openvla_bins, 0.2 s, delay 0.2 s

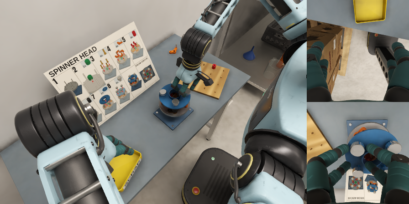R 120 -53 724, -1 52 86, -72 59 -36, 28, tips 18 -22 131, 19 22 131, -19 21 131, -19 -21 131. L -107 151 416, 5 56 82, 57 -69 44, 112, tips 19 66 131, 19 -66 131, -19 -66 131, -19 66 131. Base. Camera 739, -5 -56 -82

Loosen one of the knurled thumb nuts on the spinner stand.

132 129 128 132 180 203 64 128 128 128 128 128 128 128 128 128 128 128 128 128 128 128 128 128 128 255 128 128 128 128 128 128 128 128 128 128 128 128 128 128 128
